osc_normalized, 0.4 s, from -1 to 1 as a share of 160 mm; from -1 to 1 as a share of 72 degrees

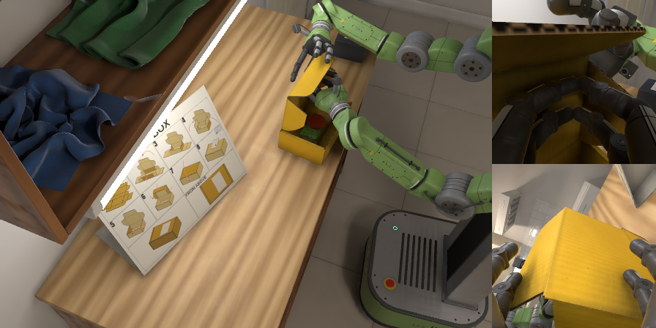R 596 -98 1053, 1 100 -8, 45 -8 -89, 114, tips 19 -65 147, 18 65 146, -18 63 147, -18 -67 146. L 580 -102 1033, 59 -81 -3, -81 -59 0, 0, tips 19 10 147, 18 -2 145, -18 -6 146, -18 6 147. Base. Camera 505 954 1999, 15 -57 -81, -96 -26 0

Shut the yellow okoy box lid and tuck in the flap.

[-0.021, 0.001, -0.096, -0.006, -0.043, 0.001, -0.81, 0.000, 0.000, 0.000, 0.000, 0.000, 0.000, 0.000, 0.000, 0.000, 0.000, 0.007, 0.000, 0.000, 0.000, 0.000, 0.000, 0.000, 0.000, 1.00, 0.000, 0.008, -0.002, 0.000, -0.006, -0.002, 0.000, -0.007, -0.004, 0.000, 0.000, 0.000, 0.000, 0.000, 0.000]
